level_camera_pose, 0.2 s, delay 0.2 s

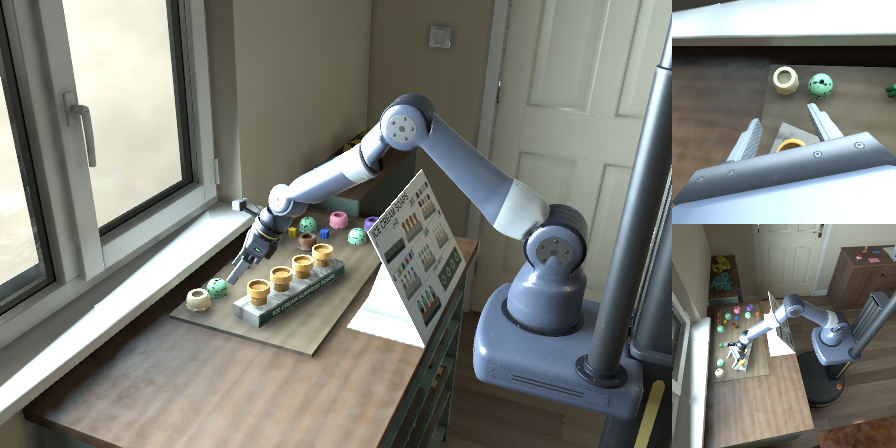R -221 771 1322, -57 82 1, 2 1 100, 67. Base. Camera 900, 1 44 90, 100 -2 0
R445693581443582501502501600067 B500500500

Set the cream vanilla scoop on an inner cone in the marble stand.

R428698582446582518532500595070
